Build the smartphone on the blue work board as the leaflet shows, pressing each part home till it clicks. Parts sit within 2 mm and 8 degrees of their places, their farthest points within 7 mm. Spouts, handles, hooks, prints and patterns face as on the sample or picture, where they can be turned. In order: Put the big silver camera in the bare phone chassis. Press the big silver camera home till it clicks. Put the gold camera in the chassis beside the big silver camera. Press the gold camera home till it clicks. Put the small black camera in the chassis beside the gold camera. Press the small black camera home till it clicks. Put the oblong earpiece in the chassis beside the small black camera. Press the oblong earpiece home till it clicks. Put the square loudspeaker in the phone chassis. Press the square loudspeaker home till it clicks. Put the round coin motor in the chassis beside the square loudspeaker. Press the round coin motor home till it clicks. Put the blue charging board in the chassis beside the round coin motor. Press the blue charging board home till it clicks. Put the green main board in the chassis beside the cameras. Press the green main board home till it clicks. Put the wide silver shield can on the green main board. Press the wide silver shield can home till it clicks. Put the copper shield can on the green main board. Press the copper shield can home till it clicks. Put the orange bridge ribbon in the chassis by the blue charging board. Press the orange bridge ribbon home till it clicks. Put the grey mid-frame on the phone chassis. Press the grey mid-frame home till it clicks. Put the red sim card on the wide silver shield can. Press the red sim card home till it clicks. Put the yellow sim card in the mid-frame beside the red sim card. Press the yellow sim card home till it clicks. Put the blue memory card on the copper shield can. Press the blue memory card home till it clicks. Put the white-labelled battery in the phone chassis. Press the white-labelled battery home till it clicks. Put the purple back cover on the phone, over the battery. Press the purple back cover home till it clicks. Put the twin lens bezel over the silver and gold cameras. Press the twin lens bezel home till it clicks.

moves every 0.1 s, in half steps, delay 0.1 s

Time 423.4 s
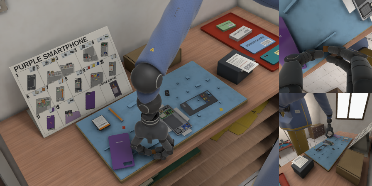C543 R497753441500600499599500486007t500484659i515515661m485512660e550613520

Rm500495500
Rt500502499i500498499m500501500
Rt500504498i500497499m500500499
Rt500506500i500495500m500498500
Rt500501500i500499500m500499500
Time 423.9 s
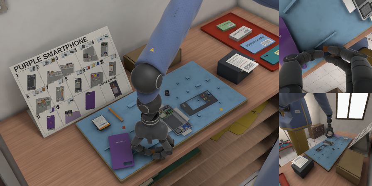C543 R497753441500600499599500486006t500484659i515515660m485509659e550614520

Rt500502498i500498498m500498499
Rt500503497i500497497
hold
Rt500504498i500495498m500498499
Rm500498500
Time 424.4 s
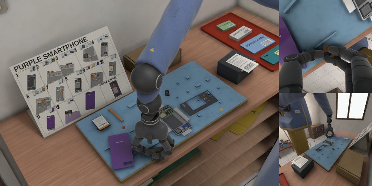C543 R497753441500600499599500486005t500485658i515516660m485507659e550614520

hold
hold
R500494497
R500490497e501488499
R500484497e503486500
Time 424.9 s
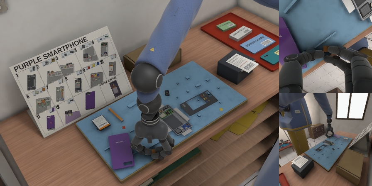C543 R497752441500600499599500487003t500485658i515516660m485505659e550612520

R501478501500498500500
R507472519500492500500
R516472537500486500500
R525476561500476500500
R532484580500468500500
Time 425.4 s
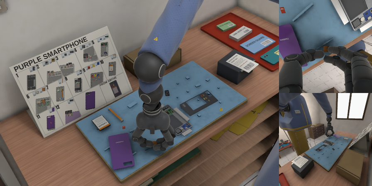C543 R500746450500600499600500498003t500485658i515516660m485505659e557606526

R533490587500466500500e570470547
R535494589500464500500
R535498589501464499500
R533502587501466499500
R532508580500468500500
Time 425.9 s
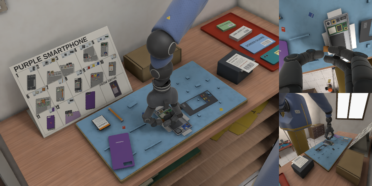C543 R509745475500600499595500532003t500485658i515516660m485505659e576600538

R529512571500472500500e552498528
R519516549500480500500
R509514524503490500500
R504510507503496500500t500503499i500494497
hold
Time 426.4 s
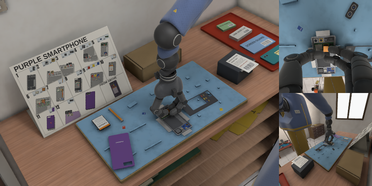C543 R514750487500600499588501547003t500485658i515516660m485505659e584600542

hold
hold
R500502500500496500500
R499508501500494500500
R499510499500496500500
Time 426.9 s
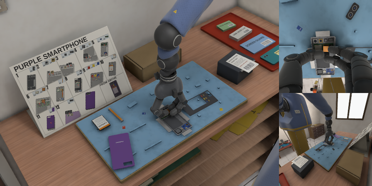C543 R514750488500600499587501548003t500485659i515515660m485505659e584600542

R497506497
R500502497
hold
R500498497
hold
Rt500503499i500495498
Rt500501500i500498499
Rt500499500i500501500m500501500
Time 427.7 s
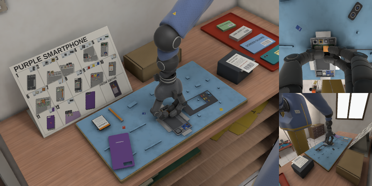C543 R514752488500600499587501549003t500485659i515516660m485505659e584602542

Rt500497500i500502500m500503500
Rt500496500i500504500m500504500
Rt500495500i500505500m500505500
Rt500494500m500511501
Rt500495500
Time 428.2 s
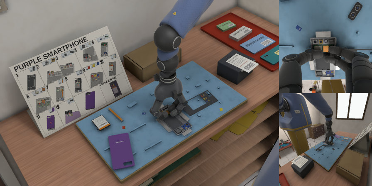C543 R514752488500600499587501549012t500480659i515519660m485510659e584602542

Rt500498500
hold
Rt500502500
hold
hold
R500492497t500492500i500510500m500509501
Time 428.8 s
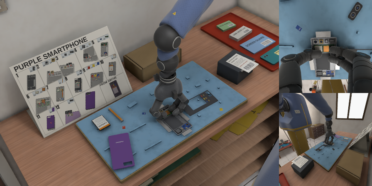C543 R514752488500600499587501549018t500479659i515520660m485518660e584602542

R500488500500496500500t500490500i500513499m500511500
R501492510501476499500t500492500i500508500m500509500
R504496518503456497500i500502500
R505496523503448497500e493480490
R505496526503446497500e496484493
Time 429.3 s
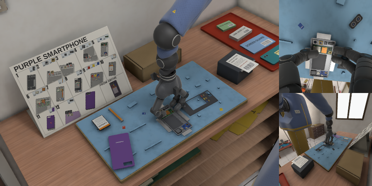C543 R514751492501600500570499572038t500469659i515530660m485529660e584597541

R506498524506446497500i500499500e511512509
R507498521504450499500e512520510
R504500513501470499500
R500498503
R500500497
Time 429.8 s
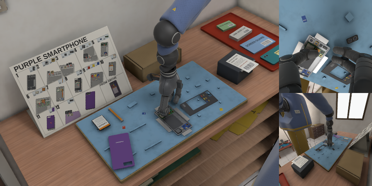C543 R515751497502600503541497591038t500469659i515529660m485529660e585598542

R500502497
R500504497
R500506497
R500508497
R500512497
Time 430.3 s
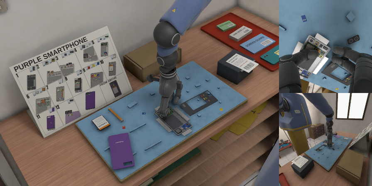C543 R515752497502600503541497591037t500470657i515529660m485529660e585599543

R500522497e497528506
R500528497t500498503e497544508
R500528500e497548508
R503522503t500495507e498540507
R504506504t500493509e500514503
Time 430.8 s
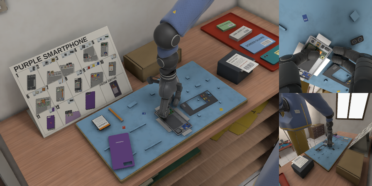C543 R515754496501600501541499591034t500473653i515529660m485529660e588605545

R504488504506500497500t500493509e497494497
R503480503t500494508
R501476499t500495505
R500480494t500498502
Rt500502497
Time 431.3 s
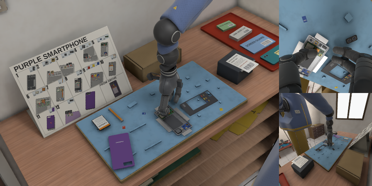C543 R515749497502600503541496591042t500465663i515529660m485529660e588602545

Rt500504496
hold
R496498498t500505498i500496500m500496500
R480490497500506500500t500512499i500488500m500488500
R458482493500512500500i500488500m500488500
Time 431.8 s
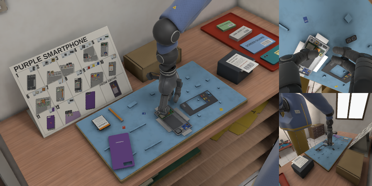C543 R514748497502600503543496590030t500473658i515525660m485525660e587602544

R425482491499518501500t500509500i500495500m500495500
R403486488497524500500t500501500i500499500
R396490489497526500500t500499498i500496498m500496498
R394492490499526501500t500499500i500497500m500497500e437516466
R396496489498526504500t500502499i500498499m500497499
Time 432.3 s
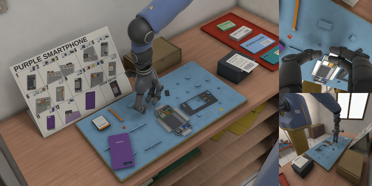C543 R488746495503600500561498579015t500479657i515517659m485517659e571605536

R396498486498526504500t500509496i500493497m500494497
R403502488500524503500t500501500i500499500m500499500
R411504491500522503500t500505499i500495499m500495499
R434506491500518503500t500498503i500503502m500503502
R458508496501512504500
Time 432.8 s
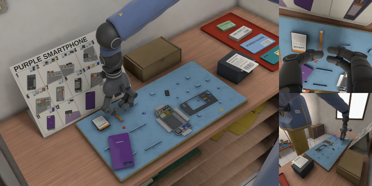C543 R463747492501600498577500564005t500485657i515513658m485513658e555612525

R482504498
R496500496
R500498497
hold
hold
R500506497
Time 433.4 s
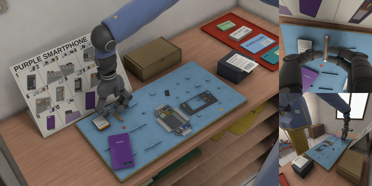C543 R460748492500600499579501562011t500483658i515516660m485516660e554614524

R500516497
R499518499
R499512499
R500508497
R502504496
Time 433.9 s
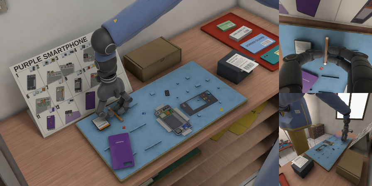C543 R460752492500600499579501562011t500483658i515516660m485516660e553616524

hold
R500498497
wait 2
Rt500505500i500496500m500496500
hold
Rt500505500i500495500m500495500
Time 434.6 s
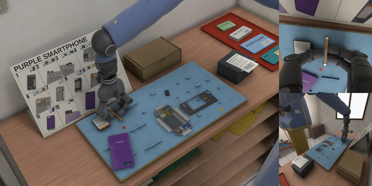C543 R460752492500600499579501562005t500486658i515513660m485514660e553617524

Rt500504500i500495500m500495500
Rt500503500i500495500m500495500
Rt500501500i500499500m500499500
Rt500501499i500499499m500499499
Rt500502498i500499499m500499499
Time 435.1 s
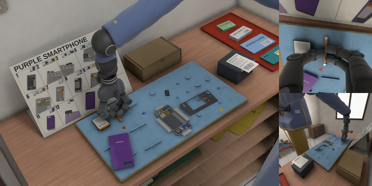C543 R460752492500600499579501562000t500490658i515509660m485509660e553617524

hold
Ri500498499m500498499
hold
hold
R500496497
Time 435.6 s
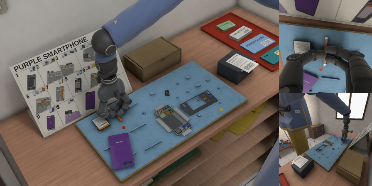C543 R460752492500600499579501562000t500490658i515509660m485509660e553617524

R501492499
R501486499
R503484500
R522480515
R544478532
